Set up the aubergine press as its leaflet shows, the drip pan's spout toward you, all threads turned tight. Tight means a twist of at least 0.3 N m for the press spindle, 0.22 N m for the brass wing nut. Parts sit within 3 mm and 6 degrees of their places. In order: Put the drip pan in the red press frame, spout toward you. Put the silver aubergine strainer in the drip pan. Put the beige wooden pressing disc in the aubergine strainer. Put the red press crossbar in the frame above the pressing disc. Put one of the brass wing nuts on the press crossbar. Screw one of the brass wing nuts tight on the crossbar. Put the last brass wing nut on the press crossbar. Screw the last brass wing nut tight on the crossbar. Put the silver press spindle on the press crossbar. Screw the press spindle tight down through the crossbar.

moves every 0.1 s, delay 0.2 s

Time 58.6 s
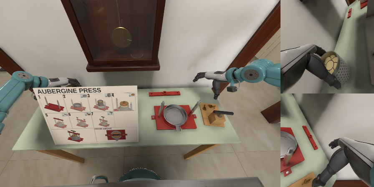C552 R585614346500600500453500588096t515478618i521615619m504616620e627538266 L393634359510599511432515428096t515512623i521394624m504400625e389575273 E498552

Lm500512500
Lt500475503i500519504
Lm501512500
hold
Rt500508504i500494503m500494503 L501494501
Rt500513506i500489506m500488505 L500481501
Rt500513506i500489506m500488505 L500464501
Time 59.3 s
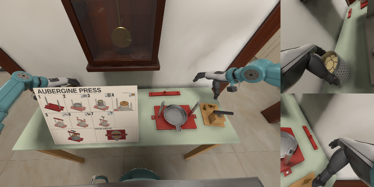C552 R585614346500600500453500588096t515478618i521615619m504616620e627538266 L393634359511599511432515428094t515506625i521396624m504400625e389575273 E498552

Rt500511503i500489504m500489503 L500450500
Rt500509501i500489502m500490501 L503444497500501500500
R501500500i500489500m500489500 L508443493500502500500e481480489
Rm500489500 L514445488500503499500e482482488
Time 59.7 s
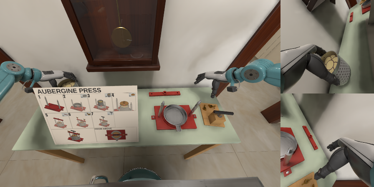C552 R585614346500600500453500588091t515494625i521600626m504601626e627538266 L393619359510599511432515428094t515506625i522396624m504400625e385571270 E498552

Rt500506500i500497498m500488500 L518447485500505499500e485483489
Rt500511500i500494499m500488500 L519448484500505499500e488483492
Rt500512500i500489500m500488500 L519449484500505500500e491483494
Rt500511500i500489500m500489500 L519449484500505500500e494485497
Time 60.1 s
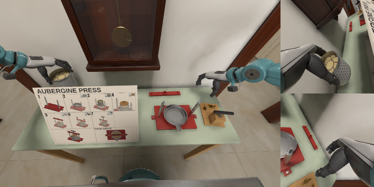C552 R585613346500600500453500588072t515501625i521591626m504586626e627538265 L399596354510599511428515432094t515506625i522396624m504400625e377563265 E498552

Rt500511500i500488500m500494500 L520449483500505499500e495484500
Rt500510500i500495500m500497500 L521451480500505499500e495484499
Rt500503500i500495500 L523455475e494485496
Rt500503500 L525459470500502499500e493487492
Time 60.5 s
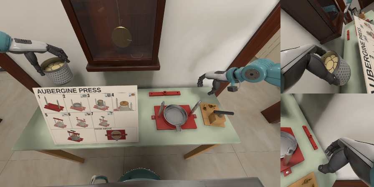C552 R585613346500600500453500588044t515516625i521576626m504574626e627538265 L408575346511599510423515437094t515506625i522396624m504400625e374557263 E498552

Ri500497499m500498499 L526463467t502475503i498518504e492488489
Ri501500500m500499500 L527465465e493488490
L528465465499501500500e495488493
Ri500501500m500501500 L528465465
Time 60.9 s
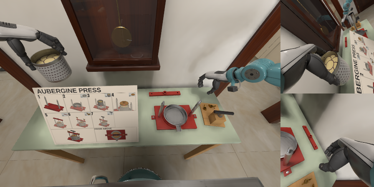C552 R585613346500600500453500588038t515520625i521572625m504573625e627538265 L418558333512599510422515439094t515506625i522395624m504400625e371551259 E498552

L528466465500501499500
L533476471500502499500
L542493481500504499500
L550508490499505499500t500476503
